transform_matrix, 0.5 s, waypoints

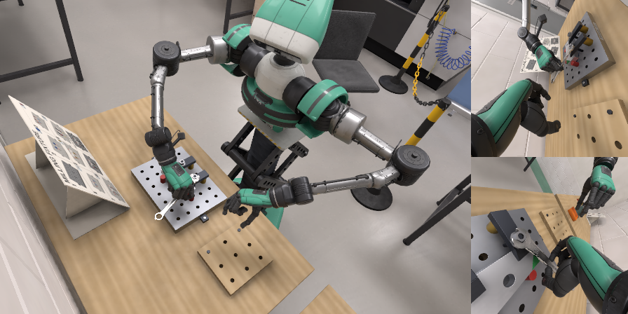R 519 81 71, 25 12 -96, -31 95 4, 4, tips 17 33 106, 18 59 108, 6 45 62, -10 43 56, -22 42 51. L 452 278 150, 57 2 -82, -35 91 -22, 32, tips 15 -14 124, 15 -79 125, 6 -44 74, -10 -40 66, -21 -39 60. Base. Camera 850 563 970, -51 -43 -75, -75 64 14
right matrix: -0.918 -0.306 0.253 0.519 -0.283 0.951 0.122 0.081 -0.278 0.040 -0.960 0.071; gripper: 0.004; thumb: 0.017 0.033 0.106; index: 0.018 0.059 0.108; middle: 0.006 0.045 0.062; ring: -0.010 0.043 0.056; little: -0.022 0.042 0.051
left matrix: -0.742 -0.352 0.570 0.452 -0.416 0.909 0.019 0.278 -0.525 -0.223 -0.821 0.150; gripper: 0.032; thumb: 0.015 -0.014 0.124; index: 0.015 -0.079 0.125; middle: 0.006 -0.044 0.074; ring: -0.010 -0.040 0.066; little: -0.021 -0.039 0.060
base: 0.000 0.000 0.000

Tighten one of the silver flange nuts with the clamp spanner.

right matrix: -0.961 0.007 0.277 0.524 0.019 0.999 0.039 0.051 -0.277 0.042 -0.960 0.071; gripper: 0.000; thumb: 0.017 0.038 0.103; index: 0.020 0.052 0.105; middle: 0.006 0.044 0.063; little: -0.021 0.041 0.052
left matrix: -0.743 -0.351 0.570 0.452 -0.414 0.910 0.021 0.278 -0.526 -0.221 -0.822 0.150; thumb: 0.015 -0.015 0.124
